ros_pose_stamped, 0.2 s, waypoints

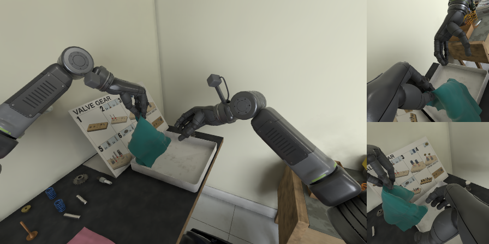R 618 98 221, -25 73 -64, 96 29 -5, 63, tips 15 8 125, 21 86 125, 4 86 125, -13 87 122, -28 88 110. L 631 229 263, 11 -14 -98, -62 77 -18, 0, tips 15 -43 124, 22 -52 126, 3 -48 126, -13 -47 122, -27 -49 110. Base. Head 9 20. Camera 164 15 504, 87 14 -48, 15 -99 -2
right_pose: {position: {x: 0.6179, y: 0.0982, z: 0.2211}, orientation: {x: -0.548, y: -0.720, z: -0.236, w: 0.355}}
right_gripper: {position: 0.0633}
right_thumb: {thumb_x: 0.0149, thumb_y: 0.0079, thumb_z: 0.1246}
right_index: {index_x: 0.0210, index_y: 0.0861, index_z: 0.1253}
right_middle: {middle_x: 0.0037, middle_y: 0.0862, middle_z: 0.1251}
right_ring: {ring_x: -0.0128, ring_y: 0.0866, ring_z: 0.1217}
right_little: {little_x: -0.0279, little_y: 0.0883, little_z: 0.1095}
left_pose: {position: {x: 0.6309, y: 0.2289, z: 0.2625}, orientation: {x: -0.331, y: 0.939, z: -0.085, w: 0.028}}
left_gripper: {position: 0.0000}
left_thumb: {thumb_x: 0.0152, thumb_y: -0.0428, thumb_z: 0.1243}
left_index: {index_x: 0.0220, index_y: -0.0519, index_z: 0.1262}
left_middle: {middle_x: 0.0032, middle_y: -0.0480, middle_z: 0.1256}
left_ring: {ring_x: -0.0125, ring_y: -0.0468, ring_z: 0.1220}
left_little: {little_x: -0.0271, little_y: -0.0487, little_z: 0.1097}
base: {forward: 0.0000, left: 0.0000, turn_left: 0.000}
head: {pan: 0.148, tilt: 0.351}

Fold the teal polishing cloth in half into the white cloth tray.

right_pose: {position: {x: 0.6179, y: 0.0983, z: 0.2211}, orientation: {x: -0.548, y: -0.720, z: -0.236, w: 0.355}}
right_gripper: {position: 0.0635}
right_thumb: {thumb_x: 0.0155, thumb_y: 0.0080, thumb_z: 0.1246}
right_middle: {middle_x: 0.0037, middle_y: 0.0864, middle_z: 0.1251}
right_ring: {ring_x: -0.0127, ring_y: 0.0862, ring_z: 0.1217}
right_little: {little_x: -0.0280, little_y: 0.0894, little_z: 0.1095}
left_pose: {position: {x: 0.6310, y: 0.2288, z: 0.2625}, orientation: {x: -0.331, y: 0.939, z: -0.086, w: 0.028}}
left_thumb: {thumb_x: 0.0217, thumb_y: -0.0871, thumb_z: 0.0948}
left_index: {index_x: 0.0180, index_y: -0.0237, index_z: 0.1111}
left_middle: {middle_x: 0.0050, middle_y: -0.0336, middle_z: 0.1174}
left_ring: {ring_x: -0.0125, ring_y: -0.0473, ring_z: 0.1220}
left_little: {little_x: -0.0275, little_y: -0.0491, little_z: 0.1096}
base: {forward: 0.0001, left: -0.0001, turn_left: 0.000}
